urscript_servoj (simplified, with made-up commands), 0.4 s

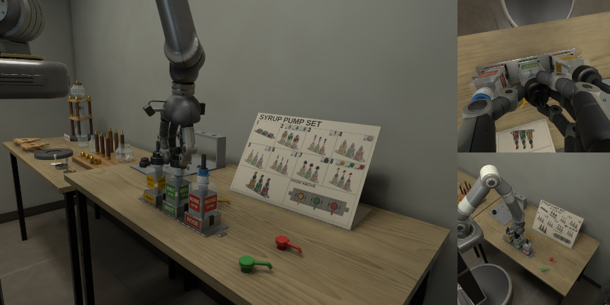R joints 26 34 2 131 13 22 -137, 415 -120 166, 0 14 -99, -1 99 14, 38, tips 0 -26 175, 30 12 174, 0 36 179, -30 17 175. Torso joints 925. Base. Camera 88 -882 381, 52 82 -23, 85 -53 3
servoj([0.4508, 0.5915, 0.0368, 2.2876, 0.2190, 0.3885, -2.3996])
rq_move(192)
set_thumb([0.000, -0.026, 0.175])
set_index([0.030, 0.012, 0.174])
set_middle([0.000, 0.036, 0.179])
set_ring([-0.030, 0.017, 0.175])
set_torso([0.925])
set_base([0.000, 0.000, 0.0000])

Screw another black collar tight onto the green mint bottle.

servoj([0.4381, 0.5982, 0.0374, 2.2794, 0.2190, 0.3881, -2.3862])
rq_move(217)
set_thumb([0.000, -0.003, 0.166])
set_index([0.030, 0.011, 0.174])
set_middle([0.000, 0.003, 0.168])
set_ring([-0.030, 0.010, 0.173])
